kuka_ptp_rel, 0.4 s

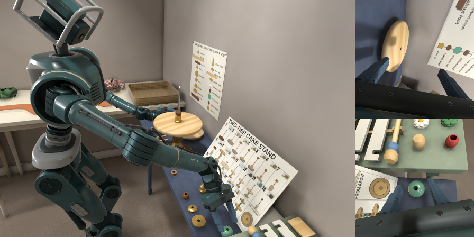R joints 76 46 -113 68 49 -65 -65, 556 -478 61, 23 -59 -78, -93 -37 0, 57. L joints 9 46 -43 99 -55 -24 12, 536 238 102, 96 -21 -19, 19 -3 98, 110. Torso joints 417. Base. Camera 230 -950 735, 24 86 -45, 97 -24 4

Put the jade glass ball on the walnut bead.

R: PTP_REL {A1 -4.35, A2 -3.07, A3 0.21, A4 -6.42, A5 -0.91, A6 4.02, A7 0.82}
